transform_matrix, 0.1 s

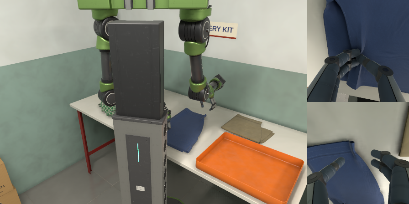R 543 -301 903, 0 0 -100, -47 -89 0, 56, tips 0 -37 145, 12 36 146, -12 36 146. L 277 -32 824, 1 5 -100, -33 -94 -5, 0, tips 0 5 145, 12 -4 147, -12 -2 146. Base. Camera -1075 -331 1704, 87 24 -43, 25 -97 -2
right matrix: 0.885 -0.465 -0.001 0.543 -0.465 -0.885 -0.001 -0.301 0.000 0.001 -1.000 0.903; gripper: 0.056; thumb: 0.000 -0.037 0.145; index: 0.012 0.036 0.146; middle: -0.012 0.036 0.146
left matrix: 0.945 -0.328 0.015 0.277 -0.328 -0.943 0.051 -0.032 -0.003 -0.053 -0.999 0.824; gripper: 0.000; thumb: 0.000 0.005 0.145; index: 0.012 -0.004 0.147; middle: -0.012 -0.002 0.146
base: 0.000 0.000 0.000

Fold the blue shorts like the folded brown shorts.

right thumb: 0.000 -0.036 0.145; middle: -0.012 0.035 0.146
left matrix: 0.944 -0.328 0.013 0.277 -0.329 -0.943 0.052 -0.030 -0.004 -0.053 -0.999 0.828; thumb: 0.000 -0.022 0.128; index: 0.012 0.018 0.134; middle: -0.012 0.017 0.134
